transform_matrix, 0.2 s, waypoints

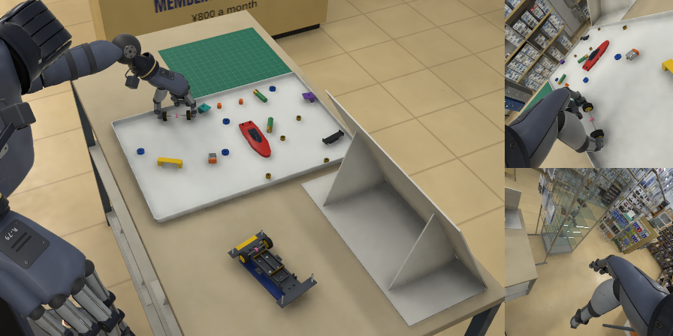R 472 -189 468, 0 0 -100, 100 0 0, 96, tips 15 -12 123, 21 106 124, 4 106 125, -13 107 122, -28 104 102. L 96 596 23, 0 0 -100, -87 -49 0, 47, tips 15 -4 124, 15 -89 125, 6 -44 74, -10 -40 66, -22 -40 59. Base. Camera 789 -418 1010, -30 65 -70, 91 42 0
right matrix: 0.001 1.000 -0.001 0.472 1.000 -0.001 0.000 -0.189 0.000 -0.001 -1.000 0.468; gripper: 0.096; thumb: 0.015 -0.012 0.123; index: 0.021 0.106 0.124; middle: 0.004 0.106 0.125; ring: -0.013 0.107 0.122; little: -0.028 0.104 0.102
left matrix: 0.490 -0.872 -0.001 0.096 -0.872 -0.490 0.002 0.596 -0.002 0.000 -1.000 0.023; gripper: 0.047; thumb: 0.015 -0.004 0.124; index: 0.015 -0.089 0.125; middle: 0.006 -0.044 0.074; ring: -0.010 -0.040 0.066; little: -0.022 -0.040 0.059
base: 0.000 0.000 0.000

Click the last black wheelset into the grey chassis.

left gripper: 0.032; thumb: 0.015 -0.013 0.124; index: 0.015 -0.081 0.125; little: -0.021 -0.040 0.058
